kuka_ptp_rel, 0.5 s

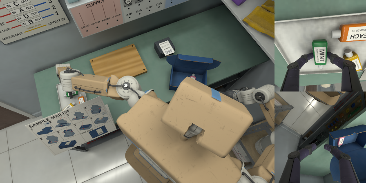R joints 74 14 -75 84 -77 -21 42, 448 -55 155, 20 29 -94, -36 91 20, 20, tips 0 -19 146, 0 18 146. L joints 103 122 -146 54 -48 7 91, -153 736 23, -18 11 -98, -51 -86 0, 32, tips 0 25 146, 0 -24 146. Torso joints 539. Base. Camera -145 42 1173, 25 28 -93, 67 -74 -4

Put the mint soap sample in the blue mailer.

R: PTP_REL {A1 -0.03, A2 0.10, A3 0.02, A4 0.06, A5 0.03, A6 0.02, A7 -0.05}
R: GRIP(20.3)
L: PTP_REL {A1 -15.34, A2 2.89, A3 16.75, A4 12.08, A5 -5.12, A6 -1.27, A7 2.59}
L: GRIP(17.2)
